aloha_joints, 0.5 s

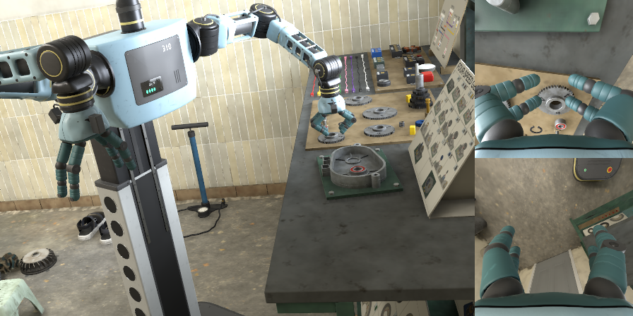R joints 7 108 2 106 -70 93 106, 388 -438 315, 0 0 -100, 0 100 0, 112, tips 19 -66 131, 19 66 131, -19 66 131, -19 -66 131. L joints 73 92 -100 107 -98 63 -127, 356 458 48, 1 -1 -100, -81 -59 0, 34, tips 19 25 110, 19 -25 109, -19 -25 110, -19 25 110. Torso joints 780. Base. Camera 1197 -951 677, -62 69 -37, 77 61 -16
[1.269, 1.607, -1.752, 1.870, -1.710, 1.097, -2.222, 0.30, 0.019, 0.025, 0.110, 0.019, -0.025, 0.109, -0.019, -0.025, 0.110, -0.019, 0.025, 0.110, 0.121, 1.889, 0.032, 1.853, -1.220, 1.629, 1.849, 1.00, 0.019, -0.066, 0.131, 0.019, 0.066, 0.131, -0.019, 0.066, 0.131, -0.019, -0.066, 0.131, 0.780, 0.000, 0.000, 0.000]

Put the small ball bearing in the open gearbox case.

[1.264, 1.876, -1.876, 1.780, -1.602, 0.963, -2.618, 0.30, 0.019, 0.025, 0.110, 0.019, -0.025, 0.109, -0.019, -0.025, 0.110, -0.019, 0.025, 0.110, 0.117, 1.890, 0.034, 1.852, -1.221, 1.627, 1.849, 1.00, 0.019, -0.066, 0.131, 0.019, 0.066, 0.131, -0.019, 0.066, 0.131, -0.019, -0.066, 0.131, 0.781, 0.000, 0.000, 0.000]
